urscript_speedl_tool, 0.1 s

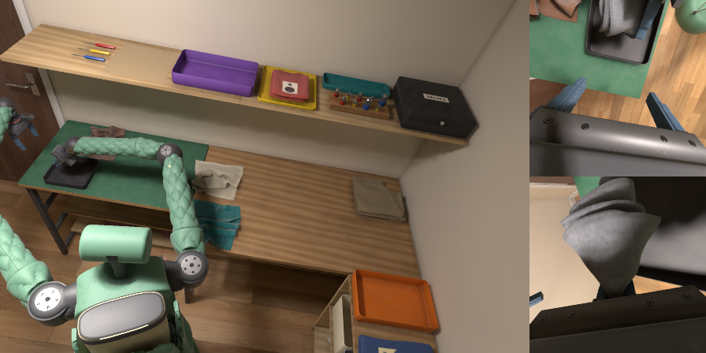R -887 1436 1276, -64 77 6, 76 64 -8, 7. L -1008 1334 1318, 21 98 -2, -10 0 -99, 101. Base. Camera 1547, 11 73 68, 99 -15 0

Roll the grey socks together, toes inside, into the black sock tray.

speedl(in_tool([-0.002, -0.001, 0.015, 0.00, 0.00, 0.00]), a=5) # right
rq_move(241) # right
speedl(in_tool([0.000, 0.000, 0.000, 0.00, 0.00, 0.00]), a=5) # left
rq_move(22) # left
set_base([0.000, 0.000, 0.00])
